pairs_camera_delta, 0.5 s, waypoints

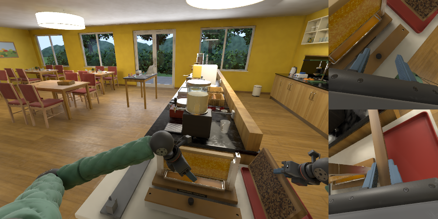R 526 288 662, -7 41 91, 91 40 -11, 25. L 108 265 618, 56 70 45, 28 35 -89, 60. Camera 1488, 0 -93 -37

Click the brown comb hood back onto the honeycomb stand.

R: position x=+0 y=-1 z=+0 rotation rx=+0.1 ry=+0.0 rz=+0.1 grip=-25 | L: position x=+2 y=+143 z=+49 rotation rx=+0.0 ry=-22.1 rz=-8.1
